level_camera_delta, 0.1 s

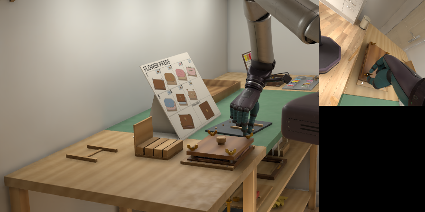R 269 439 1546, -3 100 3, -64 0 -77, 4, tips 15 33 124, 16 60 125, 6 44 74, -10 40 66, -21 39 60. Base. Camera 505, -1 22 98, 100 4 0

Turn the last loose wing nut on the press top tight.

R503506500492561494499t500500500i500500500m500500500r500500500l500500500 B500500500
